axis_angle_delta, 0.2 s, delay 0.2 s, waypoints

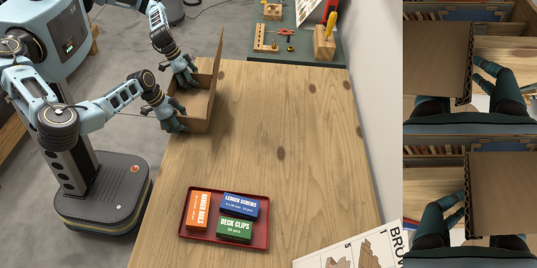R 501 -109 874, 52 7 -85, -5 100 5, 7, tips 19 -13 130, 19 10 128, -19 10 129, -19 -13 130. L 491 129 876, 51 -6 -86, 1 100 -6, 6, tips 19 12 130, 19 -10 130, -19 -11 130, -19 12 130. Base. Camera 735 -869 1675, -15 67 -73, 98 19 -2

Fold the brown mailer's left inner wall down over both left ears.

right position: 0.0 0.0 0.2; rotation: 0.78 0.24 0.57 0.9; gripper: 1.4; thumb: 0.0 -0.3 0.0; index: 0.0 0.3 0.0; middle: 0.0 0.1 0.0; ring: 0.0 -0.3 0.0
left position: 0.0 0.0 -0.1; rotation: 0.82 0.21 -0.54 0.5; gripper: 0.0; thumb: 0.0 -0.2 -0.1; index: 0.0 0.3 -0.1; middle: 0.0 0.3 -0.1; ring: 0.0 -0.4 -0.2
base: -0.1 0.0 0.0
